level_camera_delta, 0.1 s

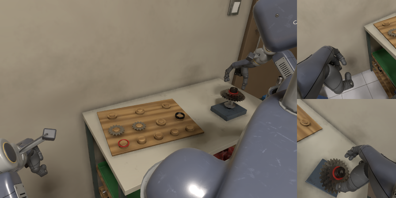R 421 437 920, -2 100 1, -54 -2 84, 76, tips 14 1 124, 24 92 125, 7 92 125, -10 40 66, -22 39 59. L -285 492 446, 21 94 26, 54 11 -84, 11, tips 17 -28 107, 18 -65 108, 6 -44 74, -10 -40 66, -21 -39 60. Base. Camera 1405, 2 51 86, 100 -4 0

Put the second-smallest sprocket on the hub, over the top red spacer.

R471489490500499500501t500500500i500500500m500501500r500500500l500500499 L500500500500500500501t500500500i500500500m500500500r500500500l500500500 B500500500
